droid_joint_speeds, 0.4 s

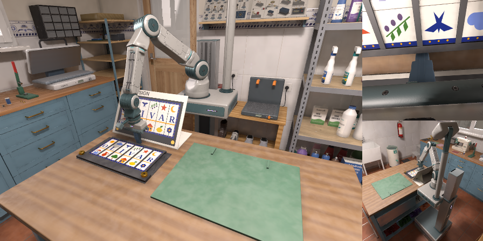R joints 30 47 16 109 -24 33 4, 497 -146 15, -10 1 -100, -3 -100 0, 0. Torso joints 603. Base. Camera 1169 424 531, -81 -40 -43, -42 90 -3

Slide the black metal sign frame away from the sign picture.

[-0.03, 0.08, 0.02, -0.19, 0.03, 0.12, -0.02, 1.00, 0.000, 0.000, 0.000, 0.000]
